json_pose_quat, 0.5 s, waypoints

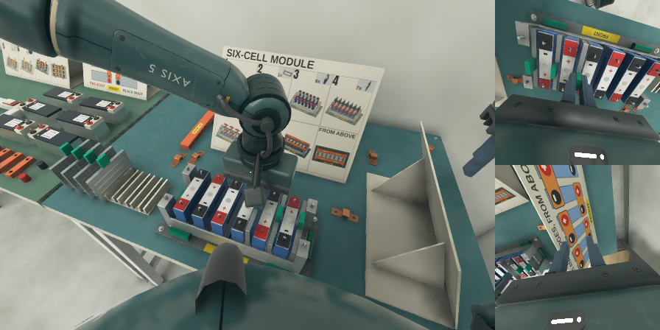R 302 -401 232, 0 0 -100, -49 -87 0, 33. L 346 -47 132, 0 -1 -100, 43 90 -1, 8. Base. Head -5 47. Camera 109 -7 491, 68 -6 -73, -8 -100 0
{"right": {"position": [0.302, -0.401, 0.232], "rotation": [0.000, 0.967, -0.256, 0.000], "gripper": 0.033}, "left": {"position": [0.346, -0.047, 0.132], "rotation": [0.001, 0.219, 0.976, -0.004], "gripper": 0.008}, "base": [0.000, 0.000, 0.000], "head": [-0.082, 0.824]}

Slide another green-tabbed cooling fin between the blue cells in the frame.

{"right": {"position": [0.302, -0.400, 0.232]}, "left": {"position": [0.346, -0.047, 0.110], "rotation": [0.002, 0.219, 0.976, -0.004], "gripper": 0.000}}
